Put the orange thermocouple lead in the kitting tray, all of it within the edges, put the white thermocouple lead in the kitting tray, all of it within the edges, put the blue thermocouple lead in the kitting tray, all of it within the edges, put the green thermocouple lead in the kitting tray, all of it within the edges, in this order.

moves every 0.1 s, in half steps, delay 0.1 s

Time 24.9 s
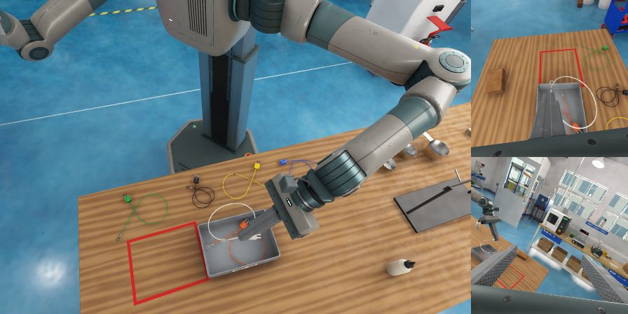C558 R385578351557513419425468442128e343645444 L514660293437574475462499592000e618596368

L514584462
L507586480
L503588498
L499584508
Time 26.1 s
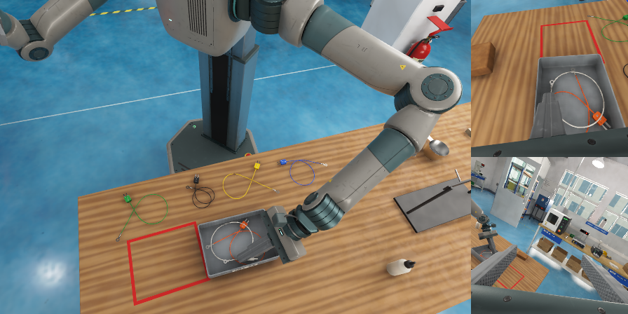C558 R385578351557513419425468442128e343645444 L516690288438574474462500592000e612601359

hold
hold
hold
hold
hold
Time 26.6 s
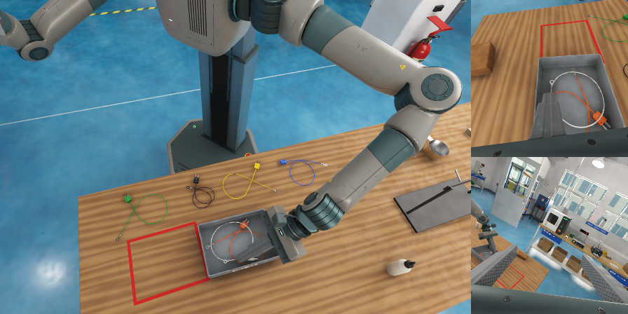C558 R385578351557513419425468442128e343645444 L516690288438574474462500592000e612601359

hold
hold
hold
hold
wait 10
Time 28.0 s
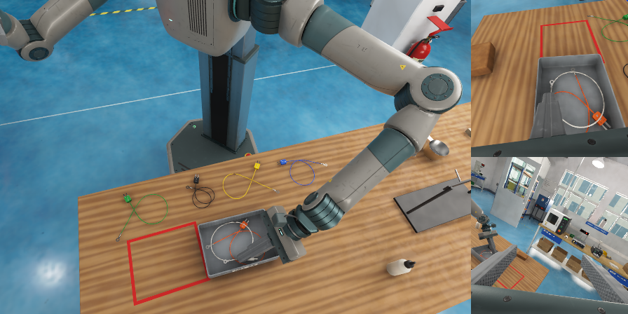C558 R385578351557513419425468442128e343645444 L516690288438574474462500592000e612601359

hold
hold
hold
hold
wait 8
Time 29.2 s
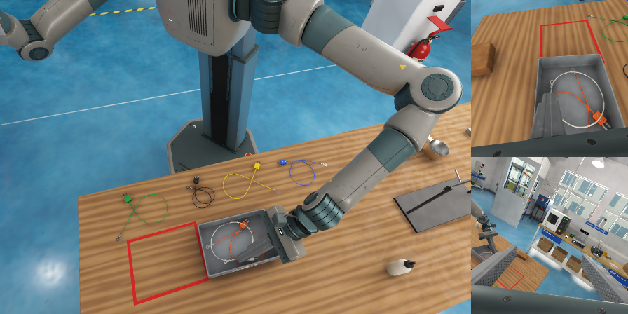C558 R385578351557513419425468442128e343645444 L516690288438574474462500592000e612601359

hold
hold
hold
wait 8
L500498503500500500514
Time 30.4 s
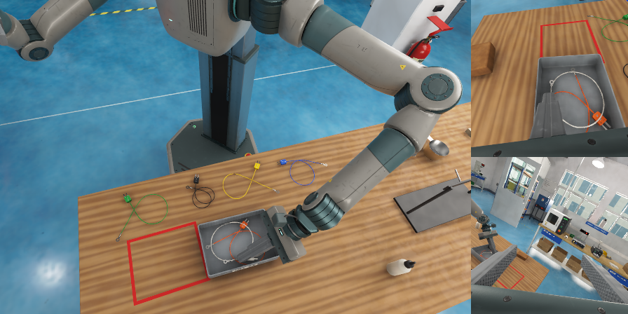C558 R385578351557513419425468442128e343645444 L516690288438574474462500592000e612601359

hold
hold
L498496504
L498480504
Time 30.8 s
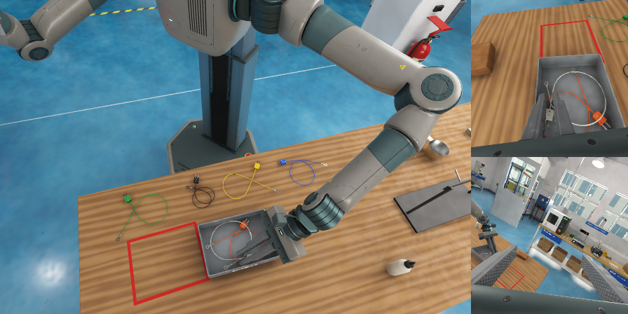C558 R385578351557513419425468442128e343645444 L516691288438574474462500592014e612601359

L500448503
L508420514
L520402533
L536414565500500500516
